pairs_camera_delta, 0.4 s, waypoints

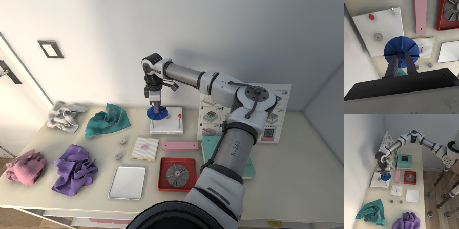R -72 -27 721, -1 71 71, 5 71 -71, 22. Base. Head 2 46. Camera 678, 0 -70 -72

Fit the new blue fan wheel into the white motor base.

position x=+35 y=-31 z=+84 rotation rx=+0.6 ry=+2.2 rz=+1.8 grip=-10 | base forward=+0 left=+0 turn_left=+0.0 | head pan=-0.1 tilt=-0.1
